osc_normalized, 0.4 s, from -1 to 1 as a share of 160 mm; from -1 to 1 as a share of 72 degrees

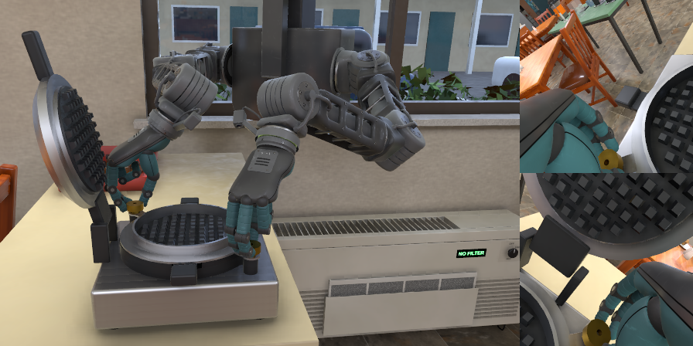R 692 10 964, 0 -1 -100, 63 -77 1, 13, tips 8 32 123, 24 64 125, 5 56 122, -10 43 56. L 740 270 966, 0 0 -100, -100 -7 0, 19, tips 19 -30 124, 25 -63 125, 5 -65 125, -10 -43 56. Base. Camera 1284 560 1261, -85 -43 -29, -46 89 2

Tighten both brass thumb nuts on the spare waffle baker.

[0.011, 0.014, 0.000, 0.003, 0.001, 0.038, 0.79, -0.129, -0.188, 0.083, 0.021, 0.112, 0.038, 0.000, 0.036, 0.010, 0.000, 0.000, 0.000, -0.003, 0.003, -0.002, -0.001, 0.000, 0.020, 0.86, 0.048, 0.189, 0.076, 0.019, -0.098, 0.031, -0.002, -0.102, 0.042, 0.000, 0.000, 0.000, 0.000, 0.000, 0.000]
